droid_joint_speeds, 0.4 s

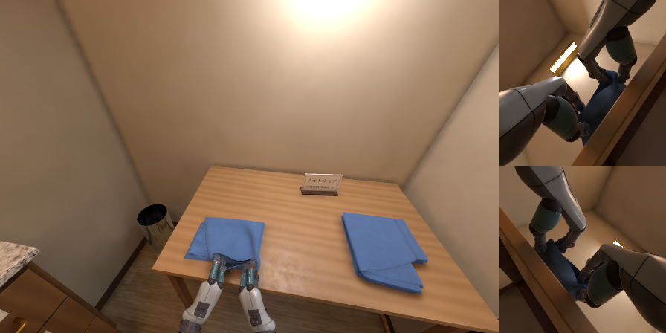R joints 23 33 -71 105 -106 -69 92, 495 -11 47, 98 -9 -19, 21 38 90, 13, tips 21 41 153, 30 74 154, 6 74 154. L joints -9 14 -14 108 6 32 -23, 508 119 46, 97 -6 -22, -18 41 -89, 17, tips 21 -39 154, 30 -76 155, 5 -77 155. Torso joints 522. Base. Head 0 36. Camera 172 0 732, 81 0 -58, 0 -100 0

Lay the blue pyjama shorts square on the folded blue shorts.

[-0.01, 0.01, 0.00, 0.01, -0.01, -0.01, 0.00, 0.81, 0.000, -0.002, -0.001, 0.000, 0.011, -0.001, 0.000, 0.013, -0.001, -0.02, 0.00, 0.00, 0.02, 0.00, -0.02, 0.00, 0.80, 0.000, 0.003, -0.002, 0.000, -0.010, -0.001, 0.000, -0.005, 0.000, 0.000, 0.000, 0.000, 0.000, 0.00, 0.00]
